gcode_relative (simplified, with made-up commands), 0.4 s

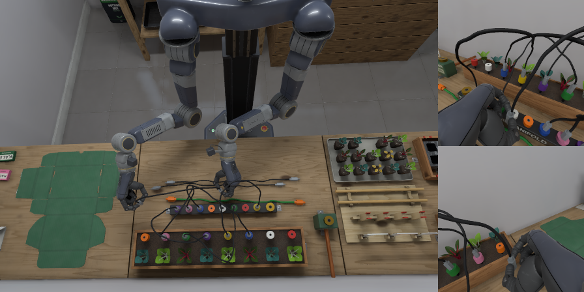R 566 -394 169, 49 51 -71, 74 -68 2, 3, tips 18 34 106, 18 59 108, 7 45 63, -10 43 55, -22 42 51. L 516 -109 110, 47 -50 -73, -75 -67 -2, 3, tips 18 -34 106, 19 -58 108, 7 -45 64, -10 -42 56, -22 -42 51. Base. Camera 734 -61 1143, -37 -4 -93, 2 100 -5

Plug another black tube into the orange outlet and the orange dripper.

T1 G91 G1 X86.4 Y-2.2 Z-6.8 A1.1 B-2.4 C-7.3 S0.0
T1 M100 (thumb) 0.5 5.6 -2.9
T1 M100 (index) 0.9 -4.6 -3.4
T2 G91 G1 X39.9 Y-31.6 Z-11.4 A-1.7 B-1.8 C7.8 S0.0
